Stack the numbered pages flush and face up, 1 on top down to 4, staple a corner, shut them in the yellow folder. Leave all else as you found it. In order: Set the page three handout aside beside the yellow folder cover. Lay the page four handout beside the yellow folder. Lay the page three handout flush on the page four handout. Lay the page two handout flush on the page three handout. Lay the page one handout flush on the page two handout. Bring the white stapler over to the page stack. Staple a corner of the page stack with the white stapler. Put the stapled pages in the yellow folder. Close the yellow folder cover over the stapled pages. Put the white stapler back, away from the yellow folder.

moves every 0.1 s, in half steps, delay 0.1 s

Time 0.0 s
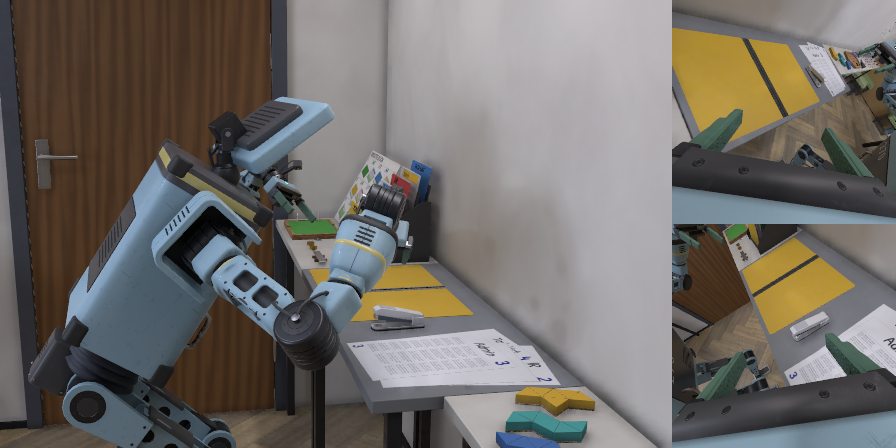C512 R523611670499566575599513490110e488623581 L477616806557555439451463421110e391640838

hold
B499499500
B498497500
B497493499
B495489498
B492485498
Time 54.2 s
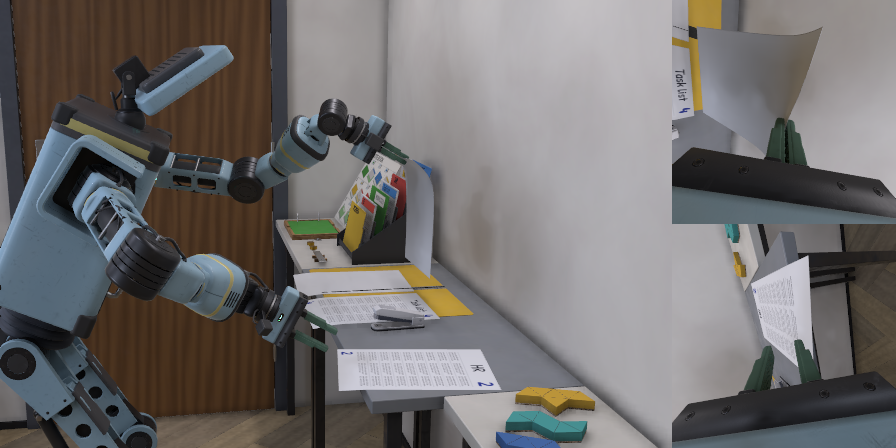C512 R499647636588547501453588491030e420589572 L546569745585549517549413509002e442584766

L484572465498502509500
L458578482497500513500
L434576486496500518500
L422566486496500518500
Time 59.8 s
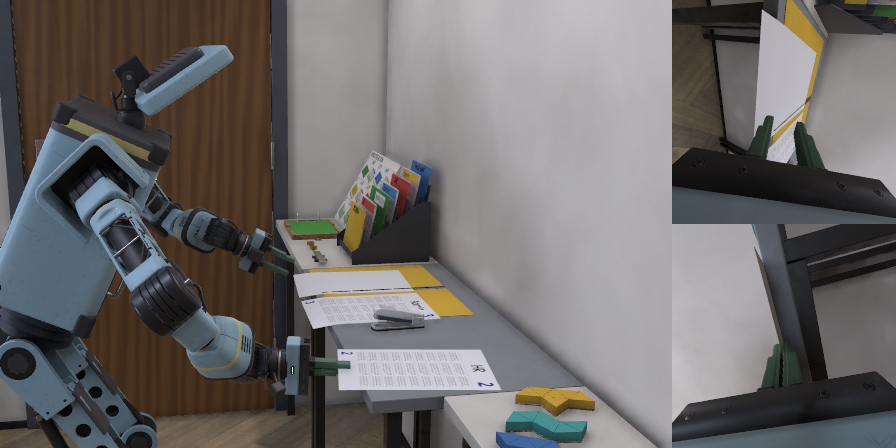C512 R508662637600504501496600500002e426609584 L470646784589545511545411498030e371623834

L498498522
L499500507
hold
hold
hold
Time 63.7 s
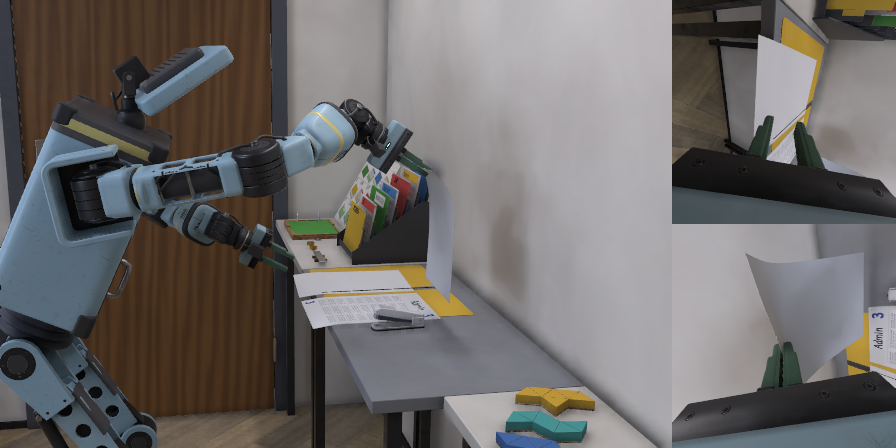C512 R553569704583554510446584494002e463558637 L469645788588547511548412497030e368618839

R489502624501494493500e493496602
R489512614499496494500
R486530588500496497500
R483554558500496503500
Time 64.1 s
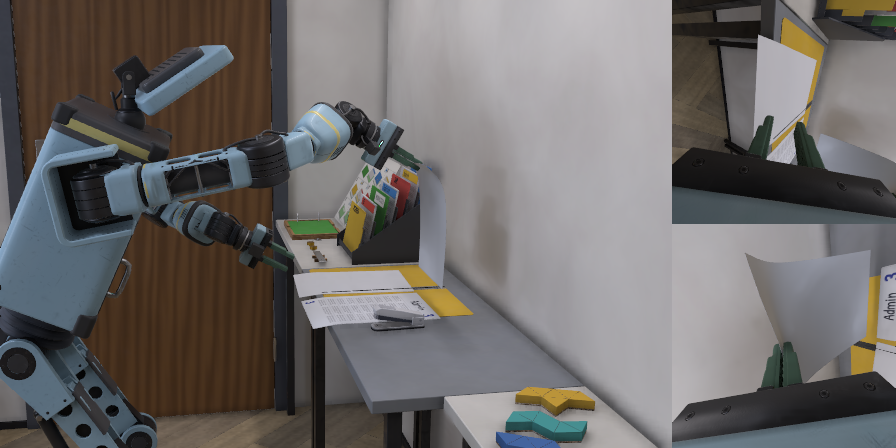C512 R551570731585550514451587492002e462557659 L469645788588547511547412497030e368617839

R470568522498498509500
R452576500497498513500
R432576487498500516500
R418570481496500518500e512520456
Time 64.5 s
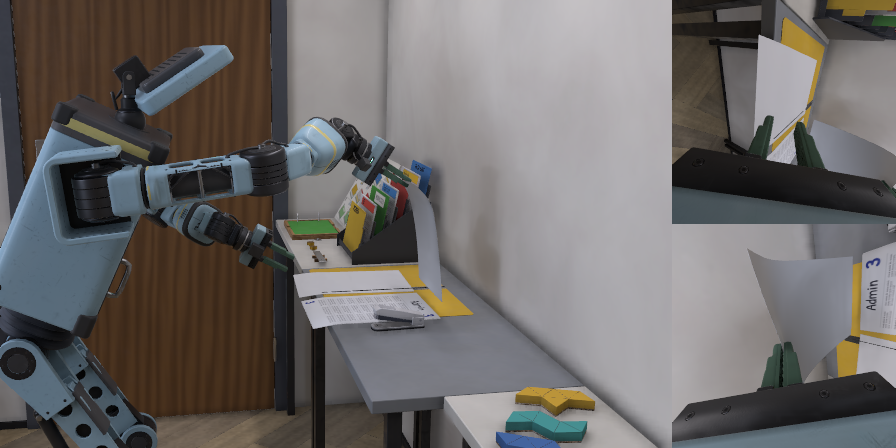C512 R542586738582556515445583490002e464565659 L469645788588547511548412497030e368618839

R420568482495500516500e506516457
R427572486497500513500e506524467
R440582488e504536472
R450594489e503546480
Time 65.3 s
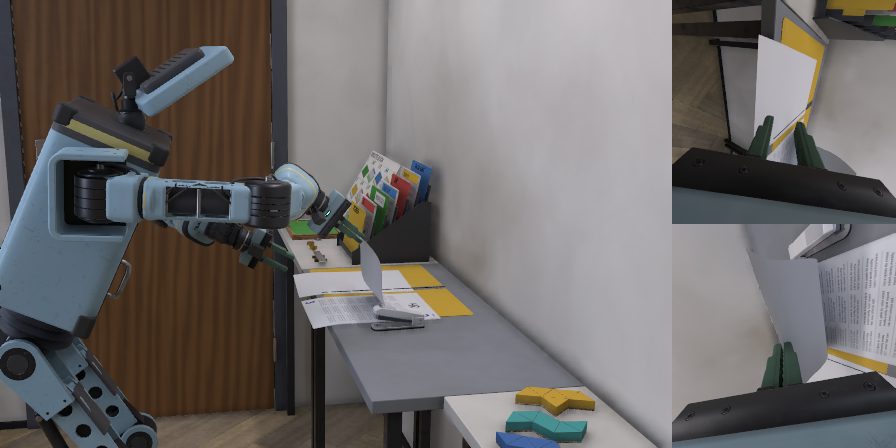C512 R516618733578561515440579489002e465579648 L469645788588547511547412497030e368618839

R437574486504500482500
R439574487504500482500e490550500
R445568489504500482500e489546507
R455560492503500480500e486546512
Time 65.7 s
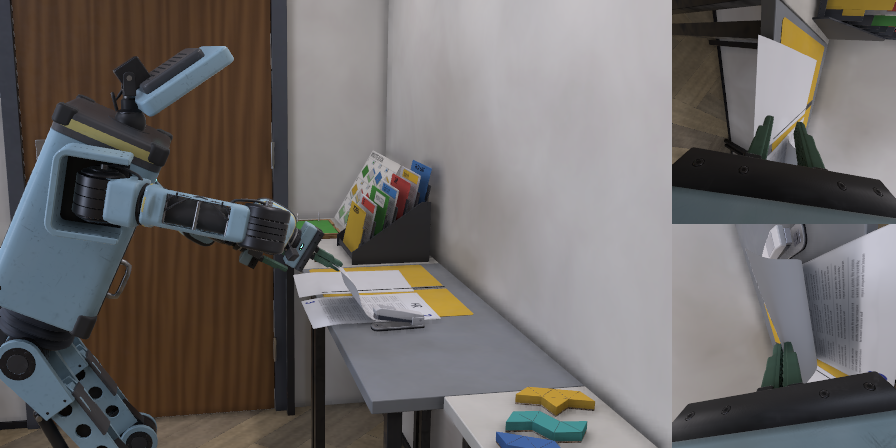C512 R502635730585550516451586491002e463591646 L469645788588547511547412497030e368618839

R467554494505500478500e484548513
R474548495504500475500e485546516
R475550496504502475500e484546518
R475546496504502475500
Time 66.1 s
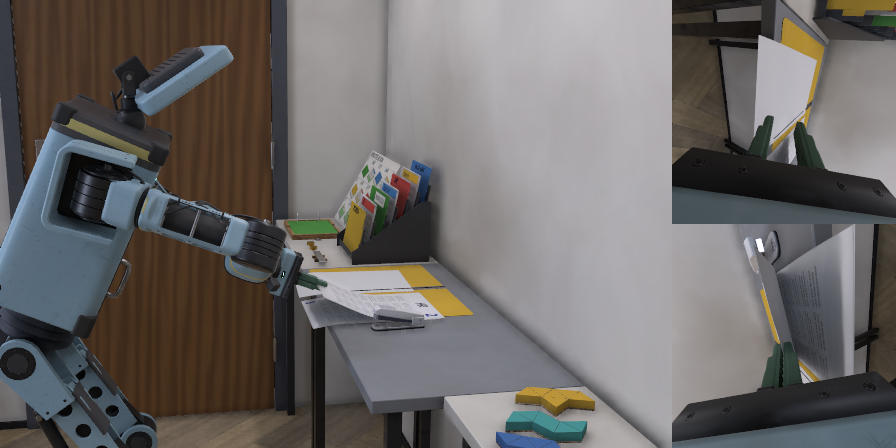C512 R494647729592535517465594494002e460601649 L469645788588547511548412497030e368618839

R478542495505500478500
R481538495504500482500
R487526497503500487500
R491516498502500491500
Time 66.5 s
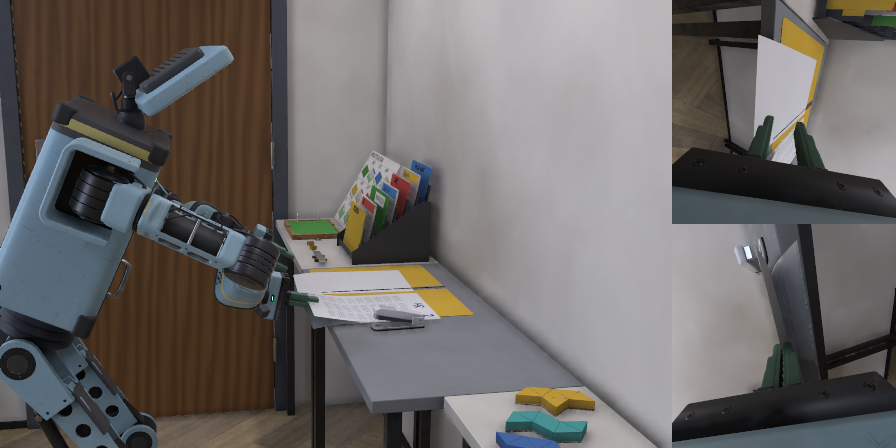C512 R489656728597519518481598497002e456610652 L469645788588547511547412497030e368618839

R496508499501500496500
hold
R500500500
hold
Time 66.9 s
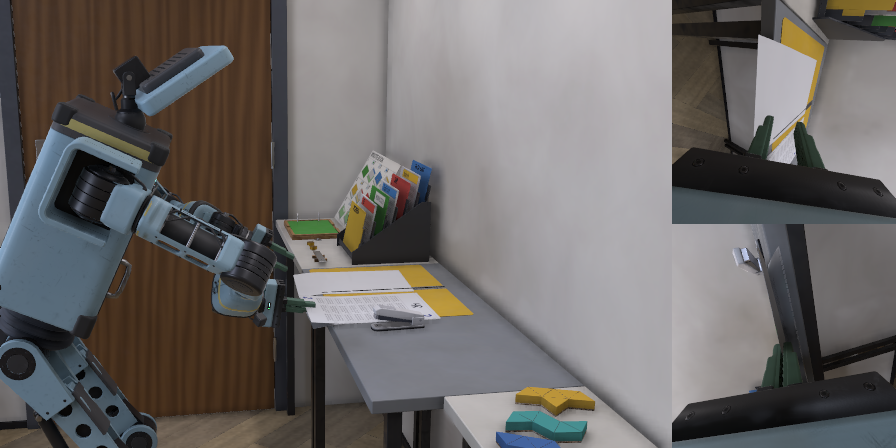C512 R488658728597515518485599498002e455613653 L469645788588547511547412497030e368618839

hold
R502500501 L500508500499500494500
R503500502 L498516499500498487500
R506500505 L497530498498498473500
R506500505 L494540498499498463500
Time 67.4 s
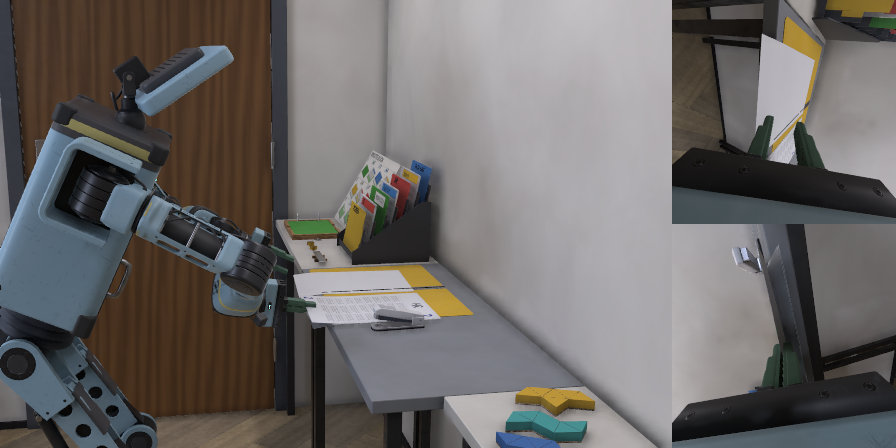C512 R488659728597515518485599498002e455613654 L469649788592538512538408498030e365621837

R506500505 L492546497497498459500
R505498504498500499514 L495544496498498458500
L507538498500500464500
R502498501 L523526500500500474500e504534465
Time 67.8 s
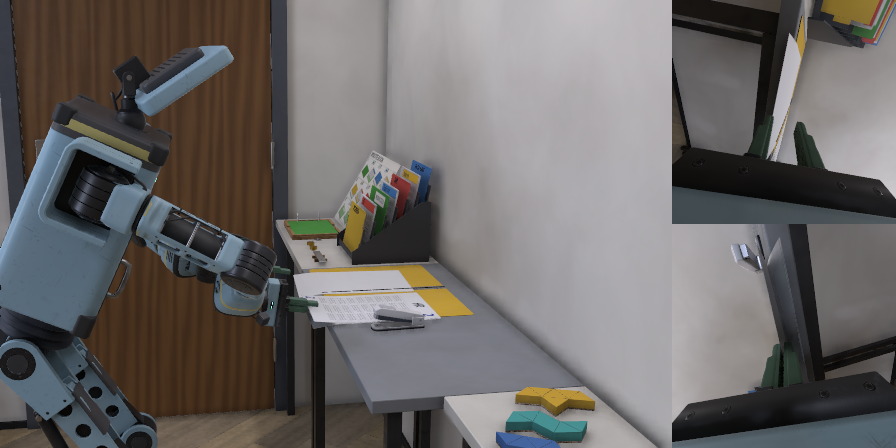C512 R489658729597515518486599497010e455612654 L468658788598513512513401500030e357630830

R502496501 L538512504500500484500
R502492501 L545502505
R500492500 L538498504
L525498504500500500495
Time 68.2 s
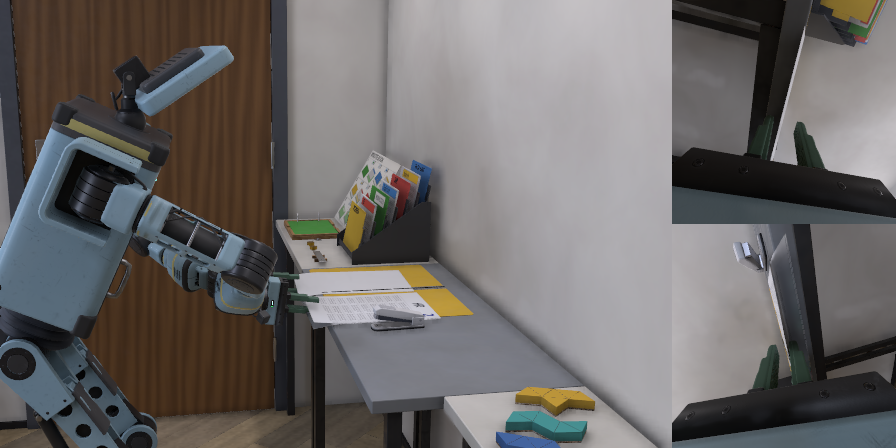C512 R490657729597515518486599497016e455612654 L477660789599503512503400500030e361636824

R494498498 L513500503
R485498496 L504500501500500500495
R469498494e499502502
R456500488e497504500 L500500500500500500495
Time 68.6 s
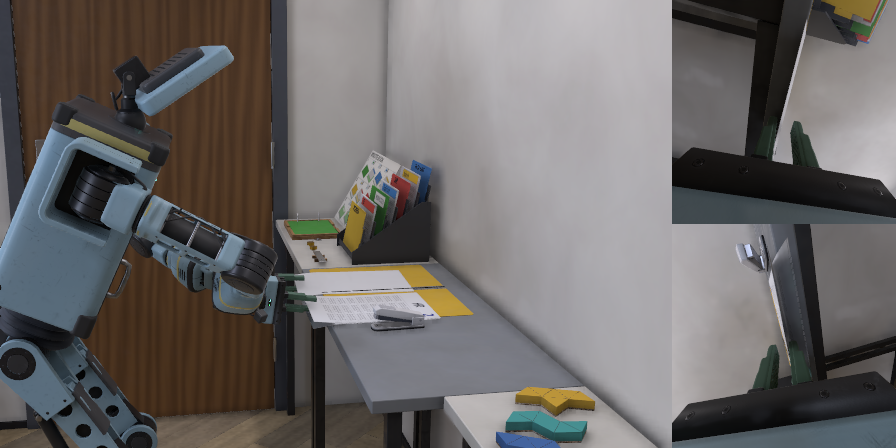C512 R487657728597515518486599497016e455612654 L479660789599503512503400500021e362636823

R453496473500500503500e500504484
R460494453499500507500e501508457 L498500499500500500495
R479488427499502512500e502504420
R496484402497502513500 L500500500500500500497
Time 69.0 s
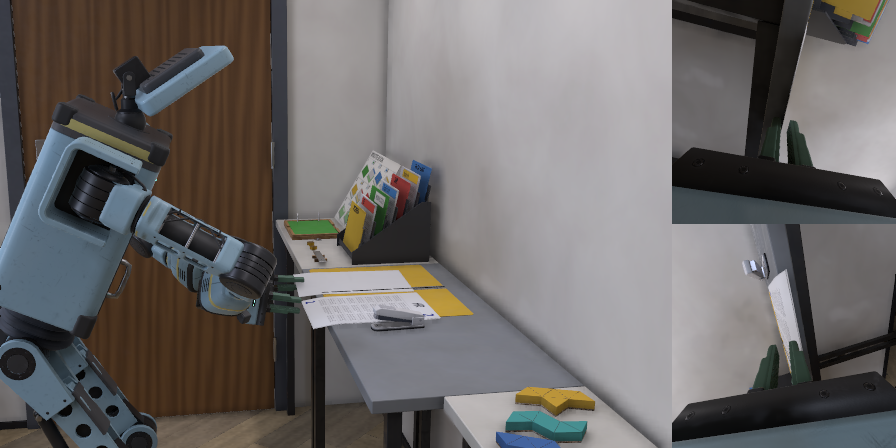C512 R478656721597519518482598497016e455613650 L479660789599503512503400501011e362636823

R507480391498500516500
R511480389496500518500e503448380 L500500500500500500497
R512478387496500518500e493438380
R512478385496500518500e480434374
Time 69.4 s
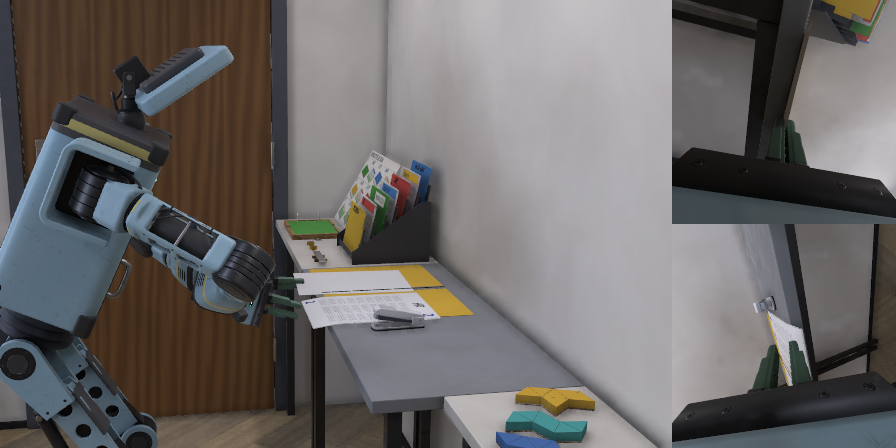C512 R480651694593532517468595494016e455603619 L479660789599503512503400500002e362636823

R512480382496500518500e465430370
R512480382498500519500e448428372
R512480392498502519500 L500498500500500500505
R510482406498502516500
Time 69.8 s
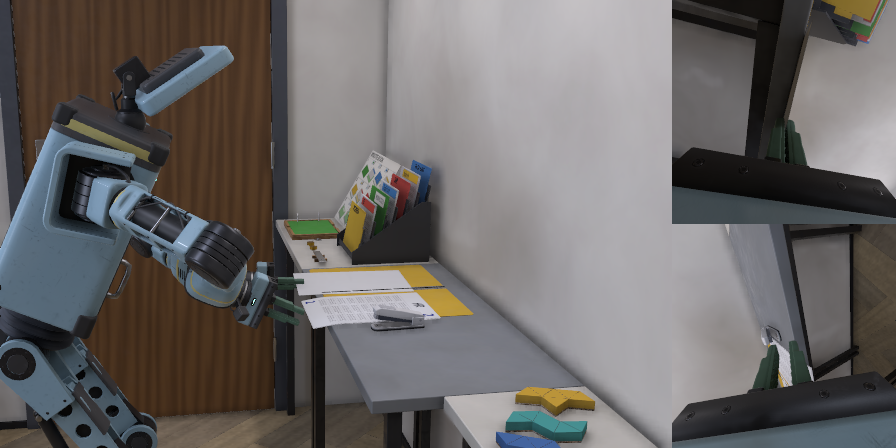C512 R482647672588544517457590492016e448591598 L479660789599503512503400501002e362636823

R508486432497500510500e430474424
R505492455498500506500
R501496476499500504500 L500502500
hold
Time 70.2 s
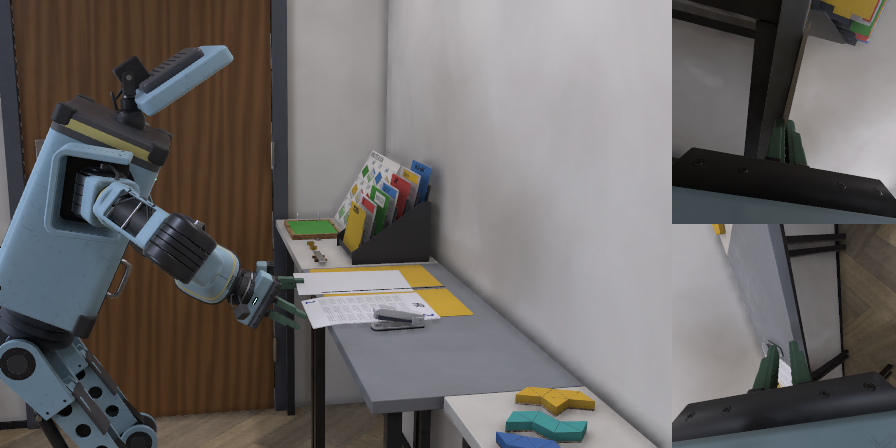C512 R483644659585550516450586491016e434584581 L479660789599503512503400500002e362636823

hold
hold
L502492501501498506500
L504480501499498512500
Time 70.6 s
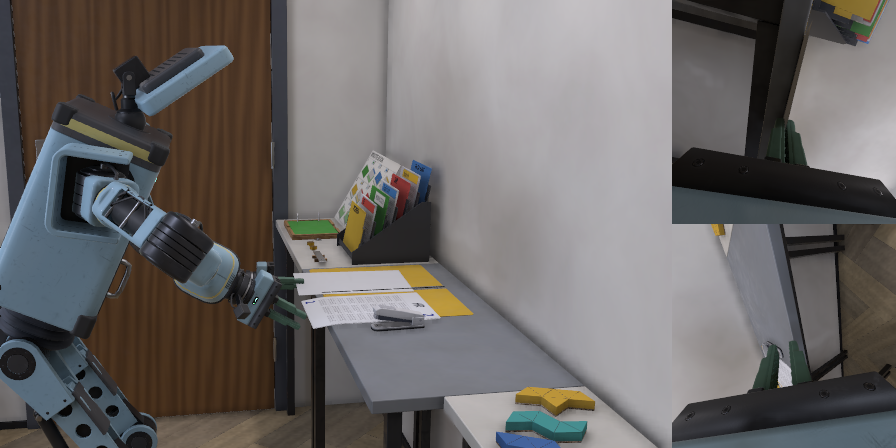C512 R483644658585551516450586491016e433583580 L479660789599504512504400501002e362636823

L509462502497500520500
L510448503496500528500
L512440504497500533500e542446546
L515436504496500535500e554442545
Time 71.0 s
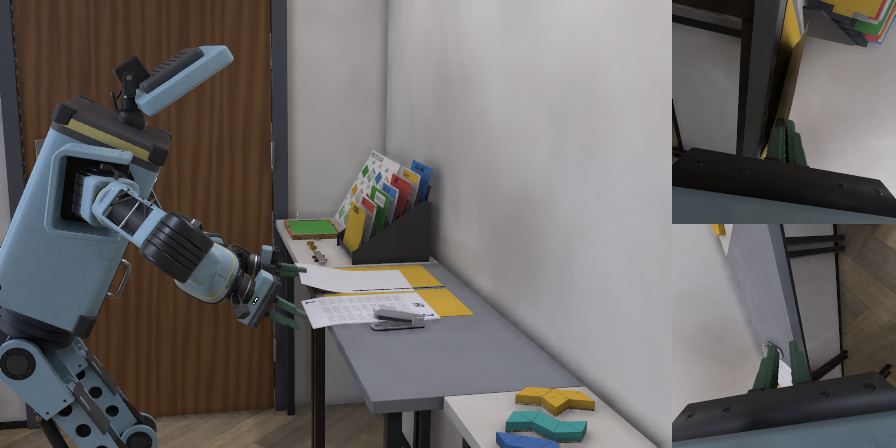C512 R483644658585551516450586491016e433584580 L480650790597520513520402503002e365631828

L523426503496500535500e564442535
L530416504496500535500
L539406505494500533500
L548402504495500532500
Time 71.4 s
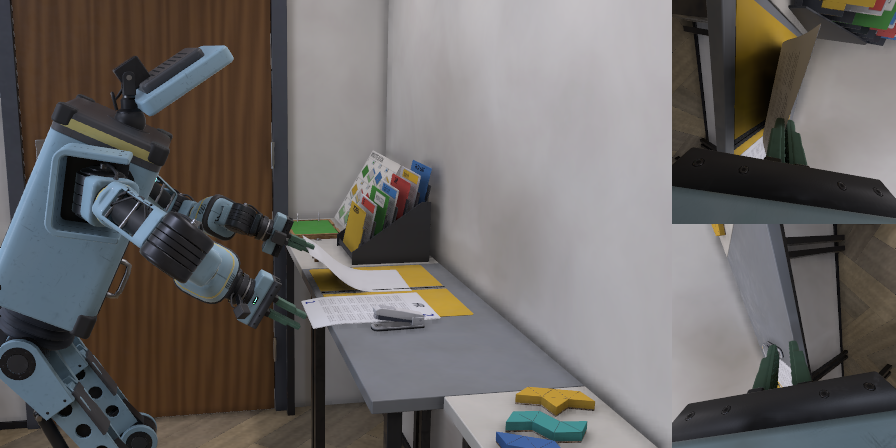C512 R483644658585551516450586491016e433584580 L486633790589544512543410505002e379619836

L555398505497500526500
L559396506497500520500
L565396508496500515500
L569394509499500512500
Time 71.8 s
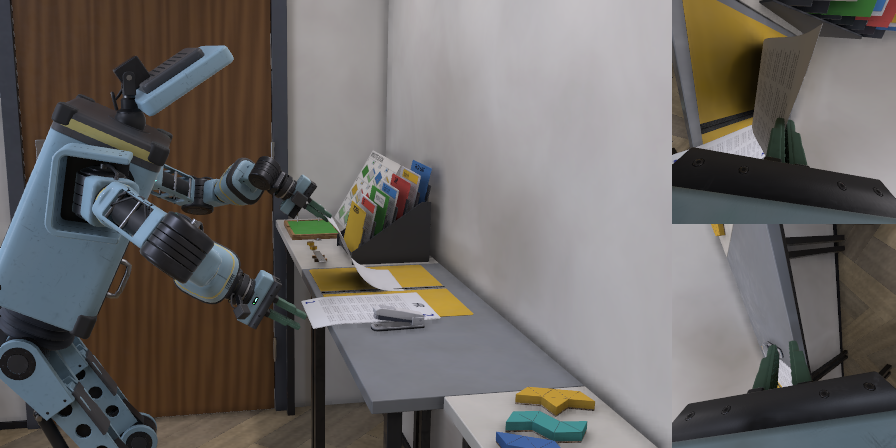C512 R483644658585551515450586491016e433584580 L498611792580559510559419507002e398608834

L571396510499500507500
L571398510499500504500
L571398510499500504500
L572396509499498502500
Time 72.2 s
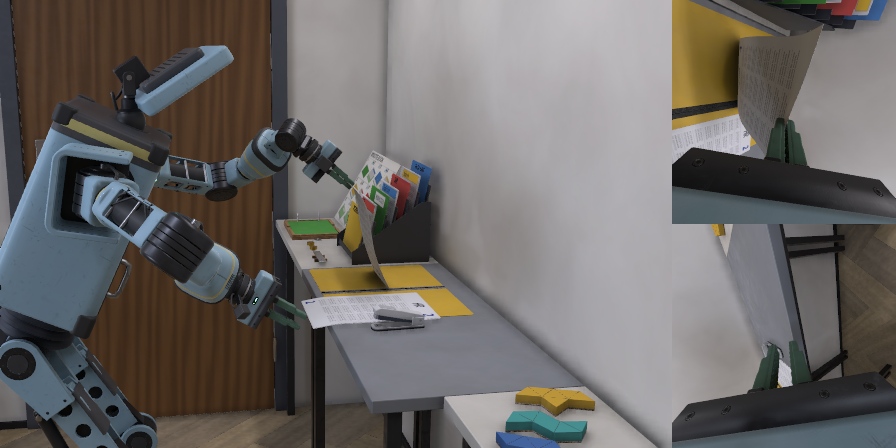C512 R483644658585551515450586491016e433584580 L513588794576564509563423508002e415595827

L566404504494492501500
L558420495486486499500
L544446483474472497500
L531470474461460497500
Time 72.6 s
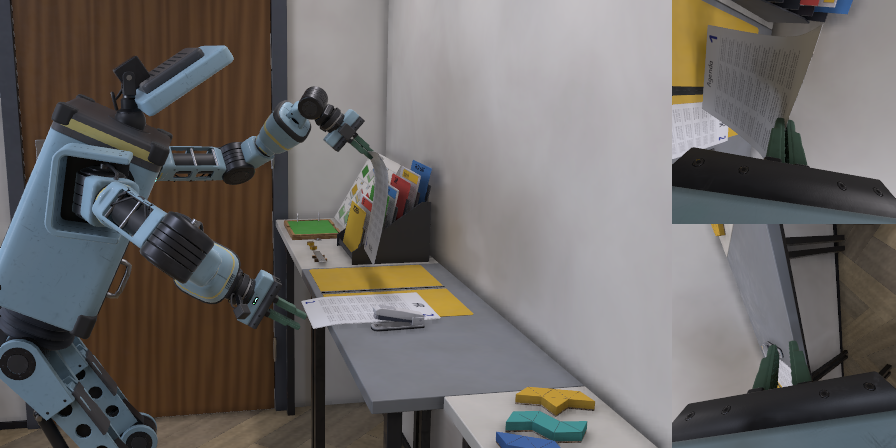C512 R483644658585551515450586491016e433584580 L526569793575566510563425519002e428580816

L523488465454454497500
L519494459451450497500
L518498458448450498500
L518498458448450498500e520486452
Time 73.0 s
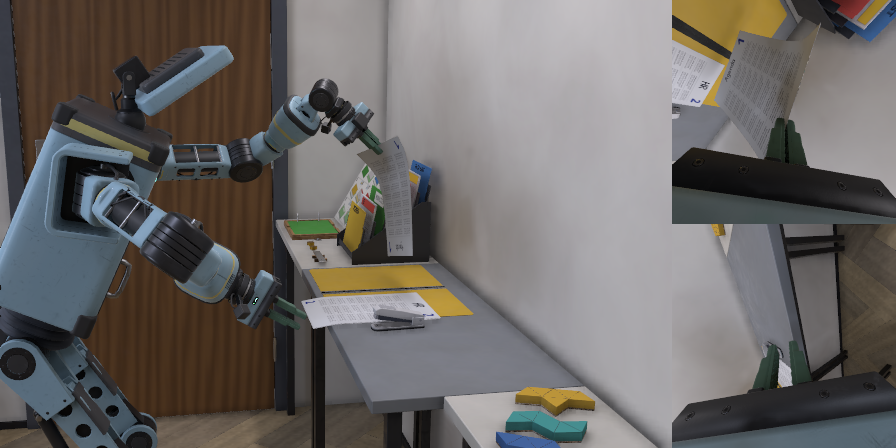C512 R483644658585551516450586491016e433584580 L532566784571569511545442568002e437576801

L517500460450450496500
L518496458449450493500
L518498455448450492500
L518498455447448489500
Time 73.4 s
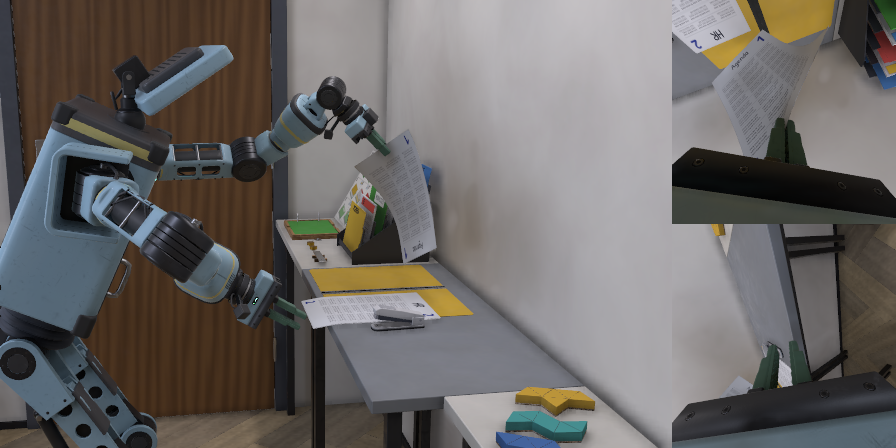C512 R483644658585551516450586491016e433583580 L535566776570571510517470594002e439574794

L518500455449446488500
L518500458450448486500
L518498458451448484500
L517500460451450484500
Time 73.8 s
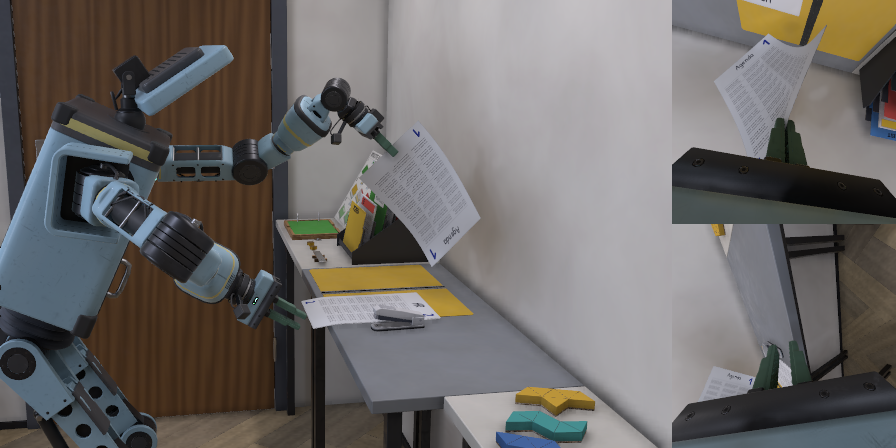C512 R483644658585551516450586491016e433583580 L539566767572569511478508597002e442575783

L518500458450452483500
L518502458448452482500
L518502455445454479500
L518502455445456477500
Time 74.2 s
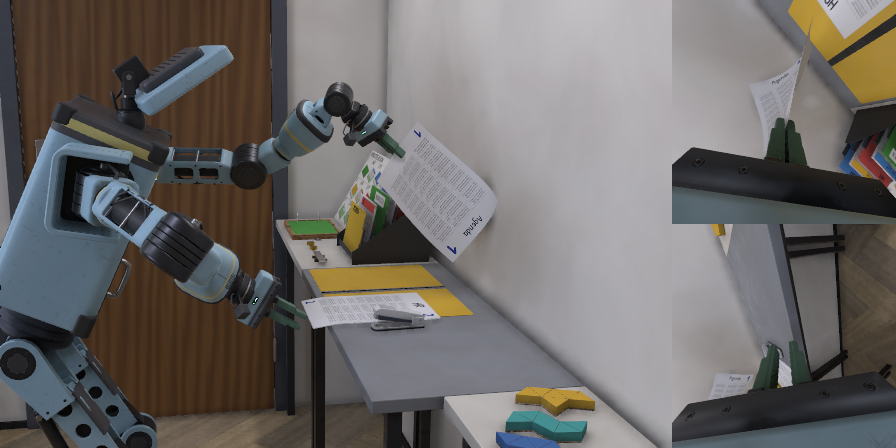C512 R483644658585551516450586491016e433583580 L543566757575565511450546573002e443576774

L518502458446456475500
L518502458445458472500
L518502458447458473500
L515508461449460475500e498518468
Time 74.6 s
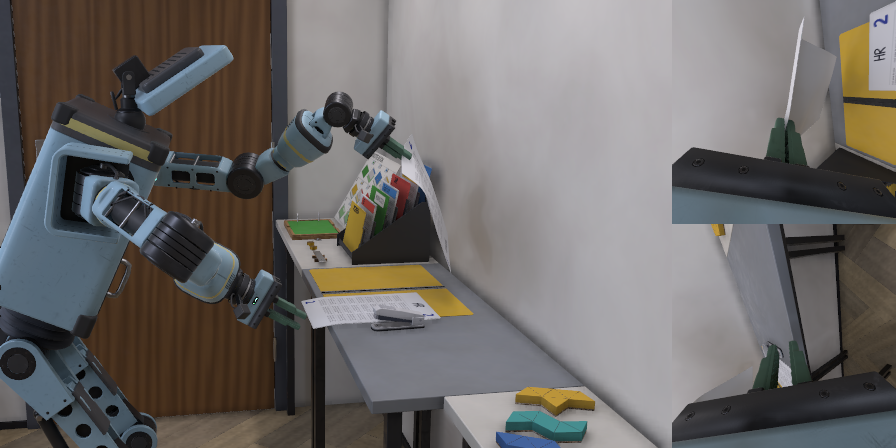C512 R483644658585551516450586491016e433583580 L547567748583555512444578529002e442581765

L508524468458466482500e496522482
L499544476467476490500e497532495
L484562482479486501500e491546498
L464578487490494510500e486562502
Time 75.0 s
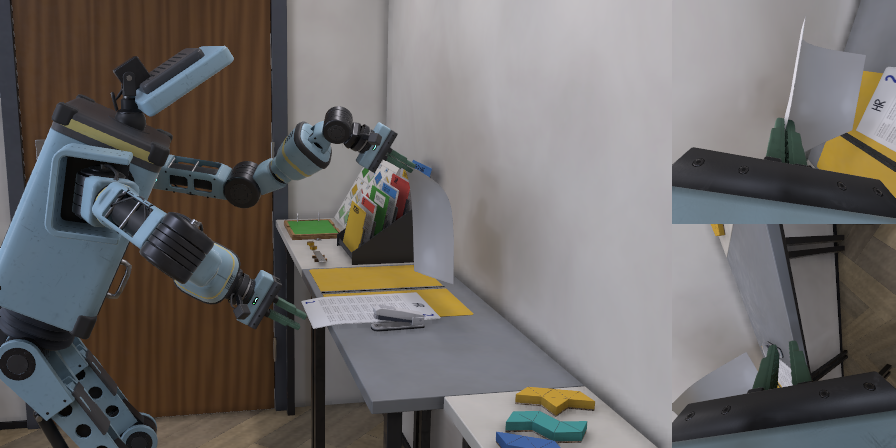C512 R483644658585551516450586491016e433584580 L547574742585550516450587493002e442586760

L440580486495498516500e479574504
L423570485496500518500e476576504
L417570486498500516500e472576503
L421572484497500513500e468574502
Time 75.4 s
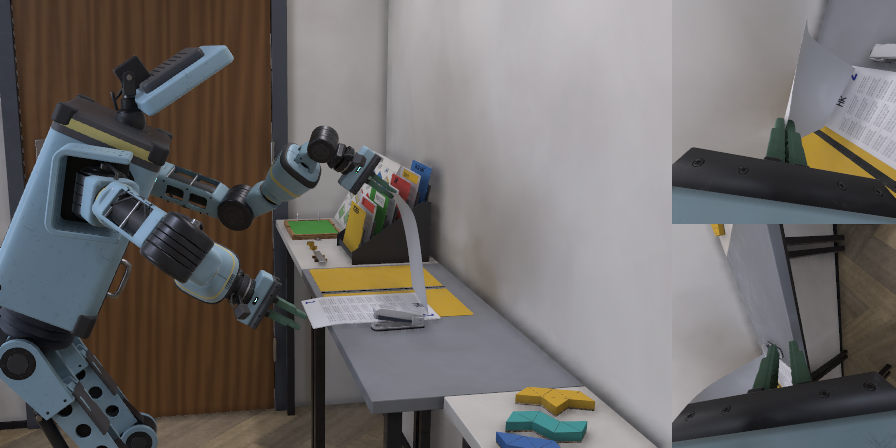C512 R483644658585551516450586491016e433583580 L534590739579559515442580489002e437602761

L434582486498500509500
L446592491
L451592492500500500500
L450588489502500494500e443576514
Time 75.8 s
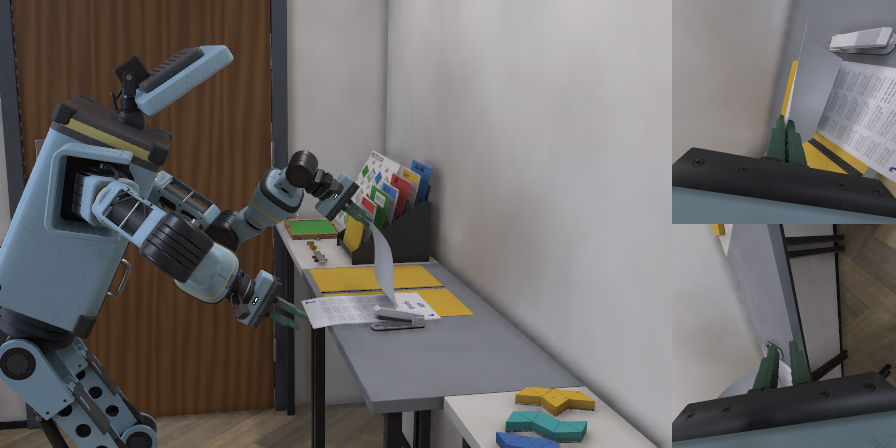C512 R483644658585551516450586491016e433583580 L520608736576563514438578488002e429619762

L443584488501500488500e434578522
L436582488502500484500e422578518
L434578486504500482500e411576509
L436576485504500482500e412566512
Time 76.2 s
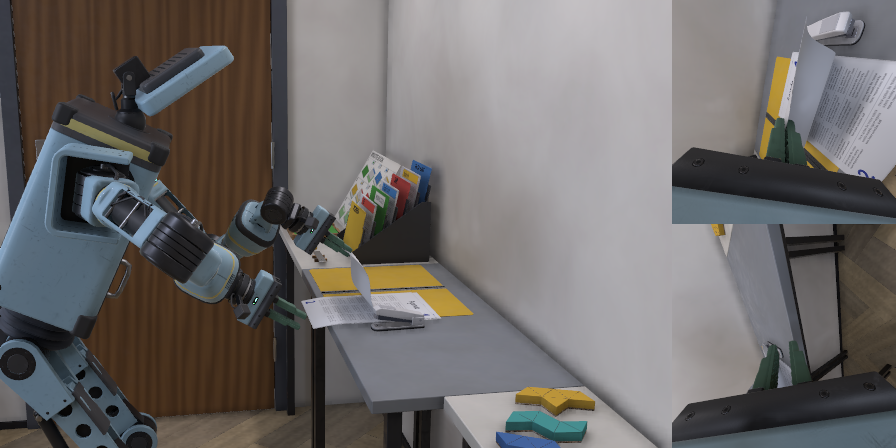C512 R483644658585551516450586491016e433584580 L506628734583554516447584490002e409640766

L443572488504500482500e418552520
L452564493502500481500e426540523
L462558493503500480500e435530520
L469552494503500480500e445524518
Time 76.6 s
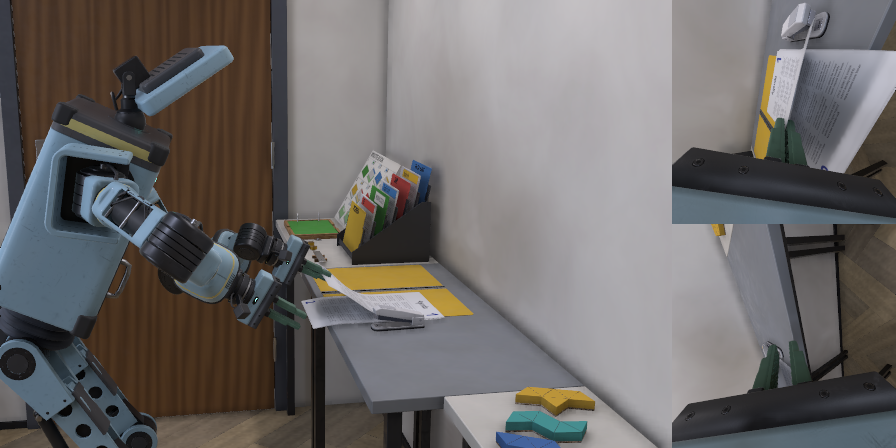C512 R483644658585551516450586491016e433583580 L496641732589543517458590492002e396648769

L474548495503500480500e454518517
L475546496505500481500
L478544495504500482500
L481540495502500484500
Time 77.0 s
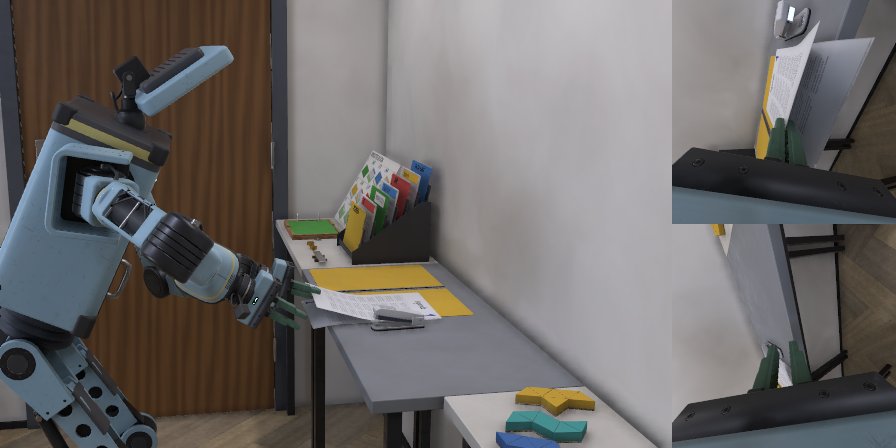C512 R483644658585551516450586491016e433584580 L490651731594529518471596495002e385652773

L485528496503500487500
L490518497502502491500
hold
L499502502500500500500
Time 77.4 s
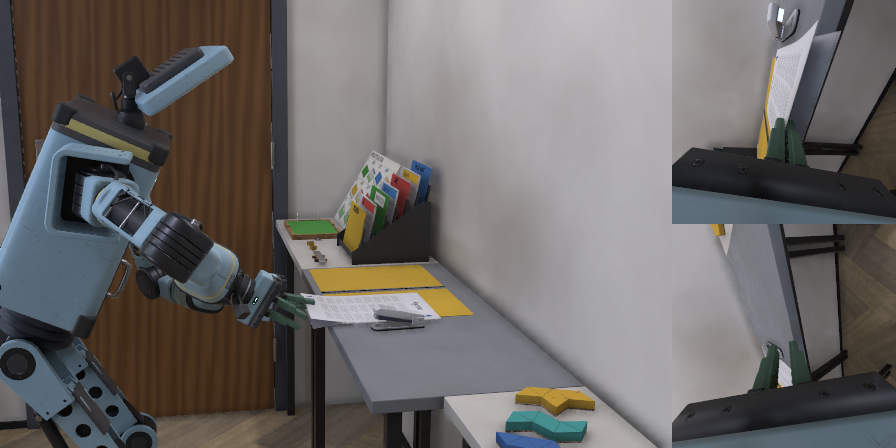C512 R483644658585551516450586491016e433584580 L487657730596521518479598496002e380654774

hold
L500500500
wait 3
L503500500500498500500
L504500501
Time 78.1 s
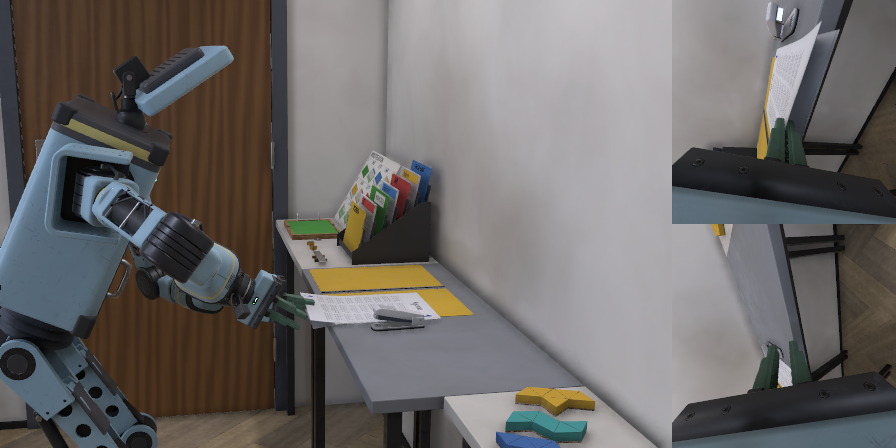C512 R483644658585551516450586491016e433584580 L487657730596521518479598496002e380654774

L506500502500498500500
L504500501500498500500
hold
L502500501500498500500
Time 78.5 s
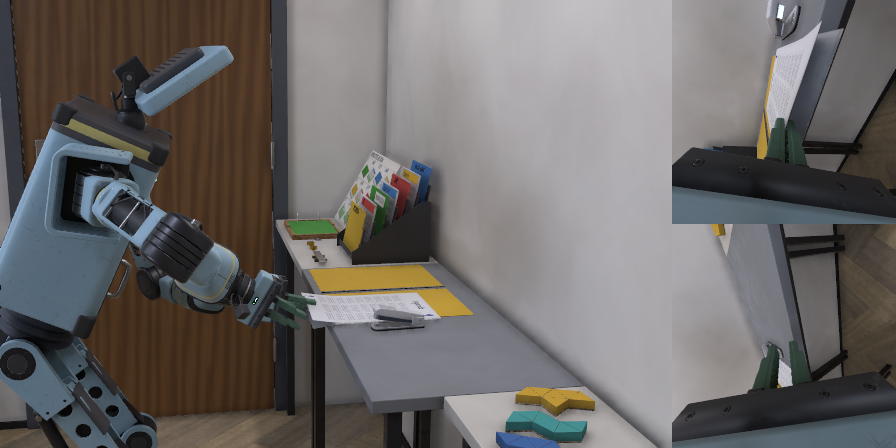C512 R483644658585551516450586491016e433584580 L488657730596521520479598496002e380653773

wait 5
L498500499
hold
L498500499
hold
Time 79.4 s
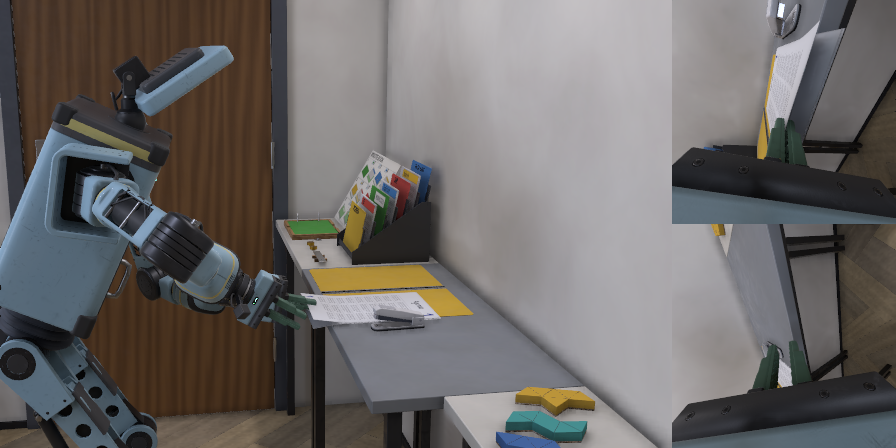C512 R483644658585551516450586491016e433584580 L488657730596521520479598496002e380653772

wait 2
R508496506494496501530 L503500500
R517492514486490504500
R530484526476478511500 L504500501
R540476539465470516500 L504500501500502500514
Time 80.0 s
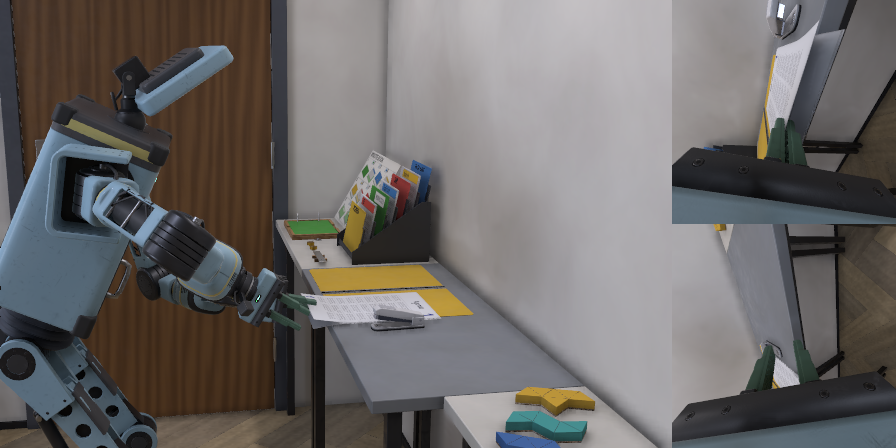C512 R485643660583553516449585485034e434582581 L488657730596521520479598496002e381653772

R550470547457464519500 L503498500
R553468549453460521500e555422556 L502496501
R554468548453460521500e553416565 L502494501
R552470547452460518500e549420574 L502492501
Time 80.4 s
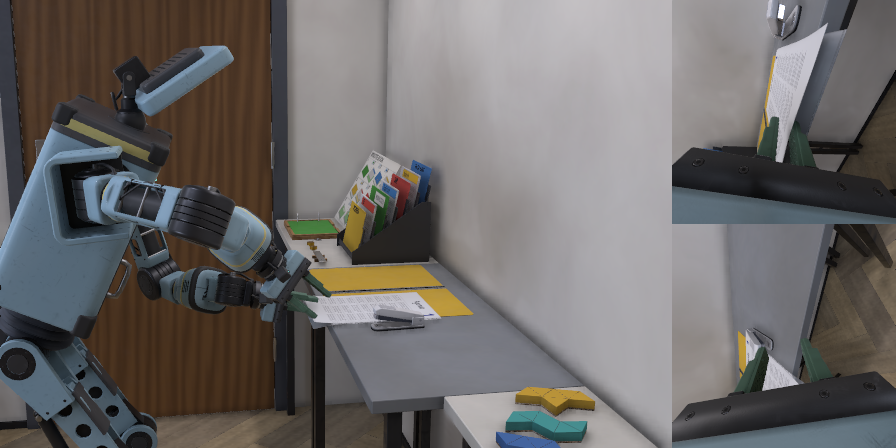C512 R495637669571569517447568449046e444570589 L489657730596521520479598496016e381653773

R554474548453458514500e545430582 L501492498
R557484550455456508500e537446583 L498496499
R557496550460454499500 L491500498
R557502550466452491500e528500561 L481498495e491500505
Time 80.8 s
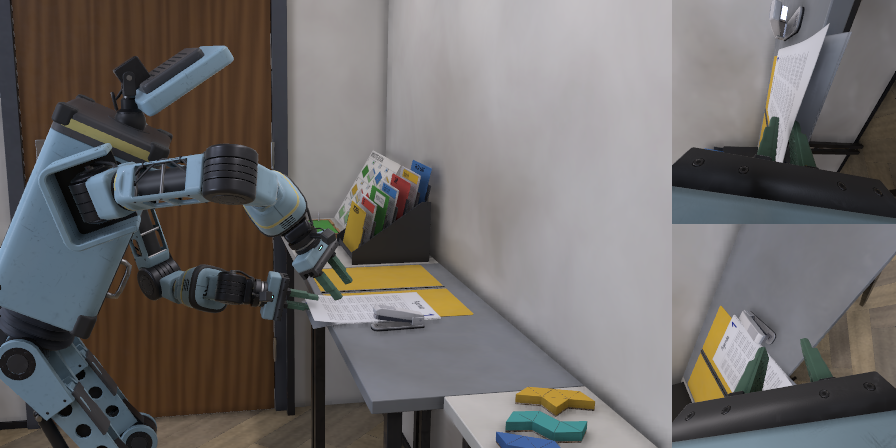C512 R507632680558580511463539415046e454555607 L489655730596521520479598496016e381653772

R556510549469450488500e525514553 L461502492503500500500e478506508
R556510549469450488500 L447500489506502499516e467508507
R552510547470454486500e519508556 L449500488518504504500e471506508
R546508544474458487500e517522544 L460498486533508506500
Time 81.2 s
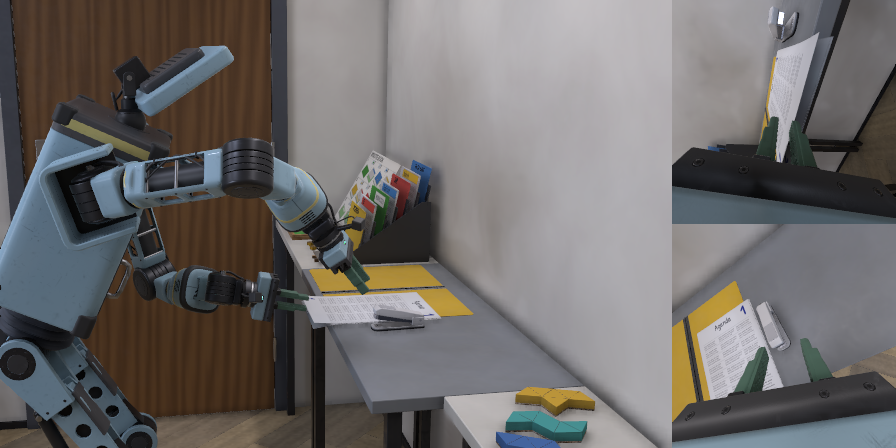C512 R522633692560579513504514401046e460555623 L480655728596521519479598499031e375655774

R534508532482470491500e512522530 L476498486553512511500
R522504517489482494500e506512518 L487498487567514512500
R509502507494492498500e503502510 L494498488573516514500
L497496488574518515500
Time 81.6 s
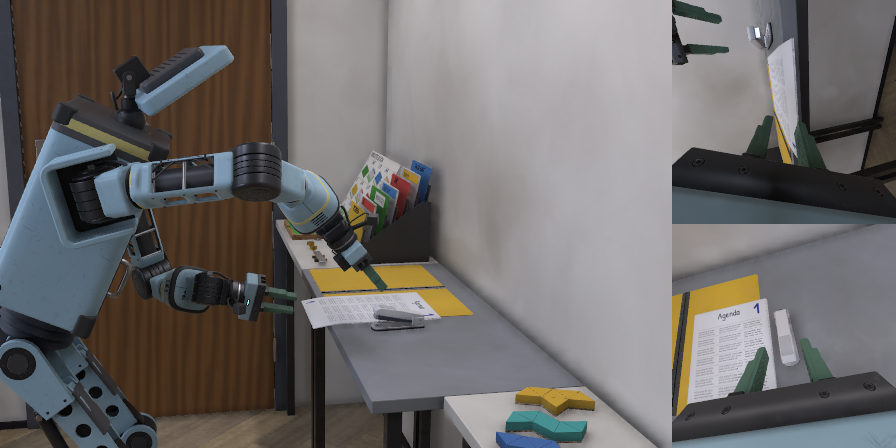C512 R528635697562577515523501403046e462558627 L475655726596521519474590535032e377654776

L497498488574518515500
L497498488576518514500e531488512
L497500488577518515500e534488514
L496498489576516514500e533488510
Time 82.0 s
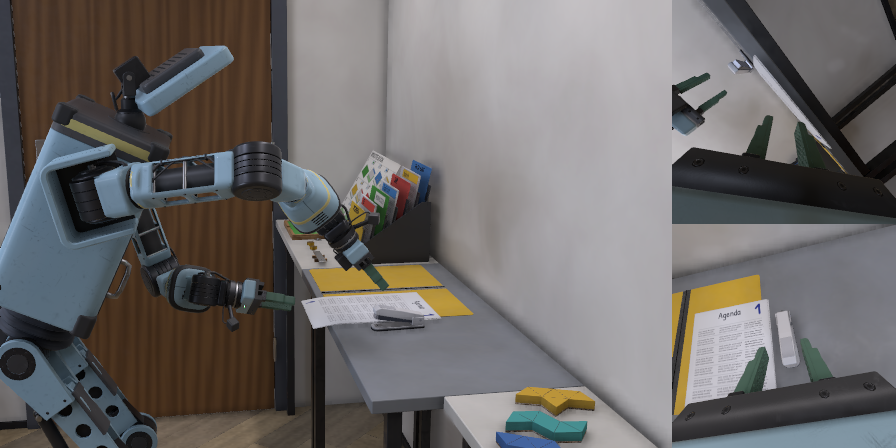C512 R528634698562577515524500403046e462558628 L474654723596521518473554580032e382652779

L496500489573516514500e531488506
R500500500 L500502490574514513500e532488505
L503508492575512511500e532488502
L507510495577512510500e530488501
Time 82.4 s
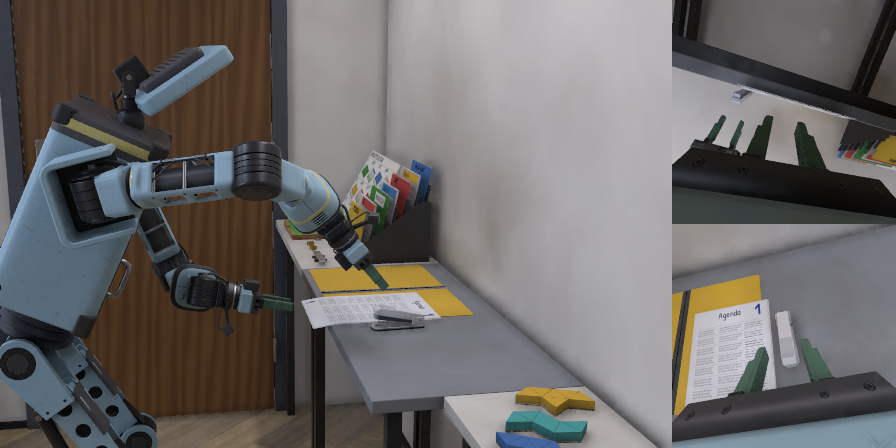C512 R528635698562577515523500403046e462558628 L474654720596520518481500598032e390650780

L508508496578510508500e530486501
L507510498578510508500e531486499
L507512495578510508500e531484499
L508514496578510508500e528484500
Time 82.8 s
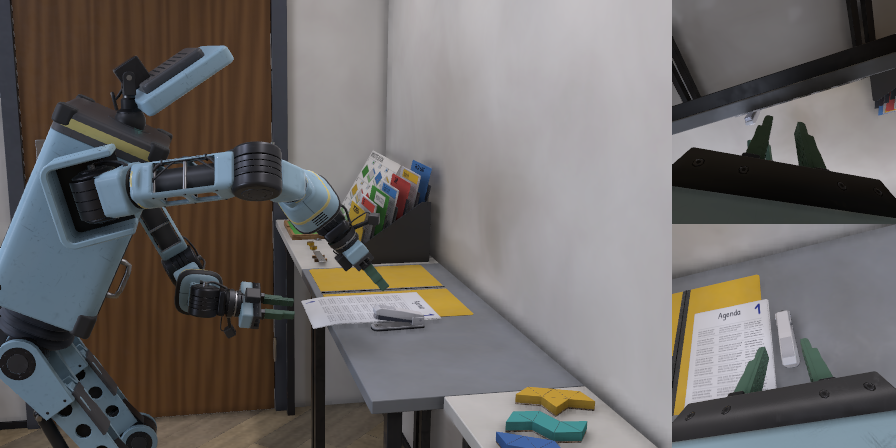C512 R528635698562577515523500403046e462558628 L475657719597514521492439579032e398646780

L508512496578510508500e527484498
L508512496578508508500e527486498
L507510495572508506500e526486500
L507510495563508507500e522486502
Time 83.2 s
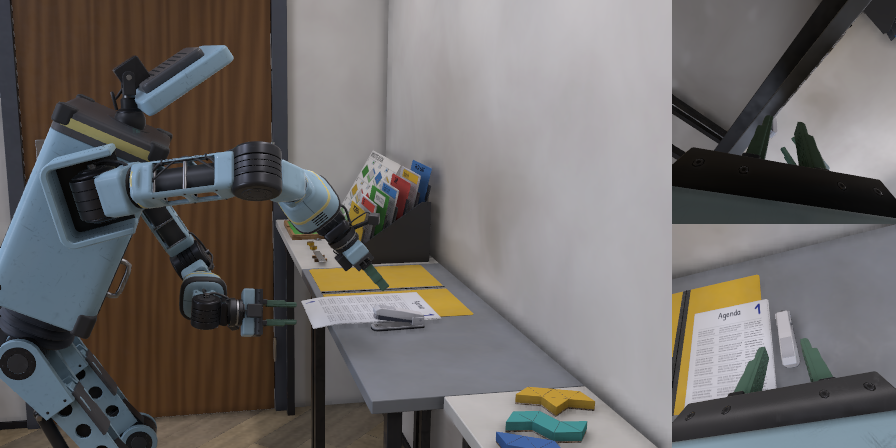C512 R528635698562577515523500403046e462558628 L477659718598507521499408538032e402643780

L505506497546506506500
L502504497530504504500
L501502498514502501500
hold
